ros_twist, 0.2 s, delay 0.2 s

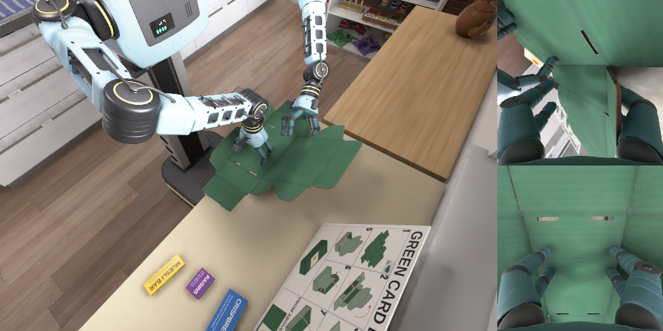R 409 -32 756, 0 0 -100, -100 -1 0, 80, tips 19 -48 131, 19 48 131, -19 48 131, -19 -48 131. L 499 89 791, 26 -82 -51, 61 55 -57, 71, tips 19 43 131, 19 -45 131, -19 -45 131, -19 48 130. Base. Camera 718 -396 1443, -36 39 -85, 78 62 -5

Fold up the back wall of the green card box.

right_twist: {linear: {x: 0.000, y: 0.000, z: 0.000}, angular: {x: 0.00, y: 0.00, z: 0.00}}
right_gripper: {position: 0.082}
right_thumb: {thumb_x: 0.000, thumb_y: 0.000, thumb_z: 0.000}
right_index: {index_x: 0.000, index_y: -0.005, index_z: 0.002}
right_middle: {middle_x: 0.000, middle_y: 0.000, middle_z: 0.000}
right_ring: {ring_x: 0.000, ring_y: 0.000, ring_z: 0.000}
left_twist: {linear: {x: -0.034, y: 0.008, z: -0.017}, angular: {x: 0.35, y: -0.49, z: -0.33}}
left_gripper: {position: 0.071}
left_thumb: {thumb_x: 0.000, thumb_y: 0.000, thumb_z: 0.000}
left_index: {index_x: 0.000, index_y: 0.000, index_z: 0.000}
left_middle: {middle_x: 0.000, middle_y: 0.000, middle_z: 0.000}
left_ring: {ring_x: 0.000, ring_y: -0.006, ring_z: 0.000}
cmd_vel: {linear: {x: 0.000, y: 0.000}, angular: {z: 0.00}}
